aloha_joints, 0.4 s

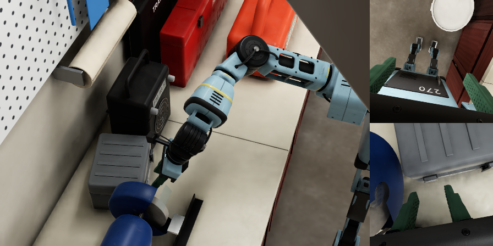R joints -10 116 4 78 -89 66 -103, 431 -717 137, 11 -45 -89, -97 -24 0, 42. L joints 139 9 -72 91 -53 109 -86, 299 -12 369, 0 0 -100, 0 -100 0, 110. Torso joints 489. Camera 1367 -293 1533, -62 -22 -75, -33 94 -1
[2.433, 0.152, -1.262, 1.582, -0.921, 1.900, -1.501, 1.00, -0.170, 2.029, 0.071, 1.362, -1.553, 1.159, -1.806, 0.38, 0.489]

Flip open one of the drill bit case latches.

[2.433, 0.151, -1.262, 1.582, -0.921, 1.900, -1.501, 1.00, -0.284, 2.013, 0.105, 1.288, -1.541, 1.083, -1.847, 0.34, 0.489]
